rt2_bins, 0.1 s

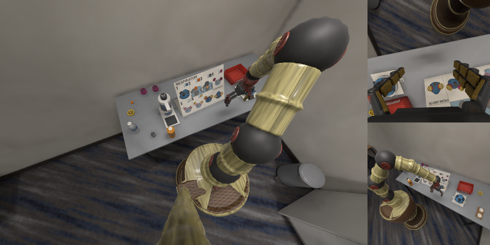R 432 -314 181, 0 0 -100, 0 100 0, 132. Base. Camera 37 175 935, 40 -10 -91, -25 -97 0

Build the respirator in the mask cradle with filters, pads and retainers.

0 128 128 128 128 128 128 0 136 142 128
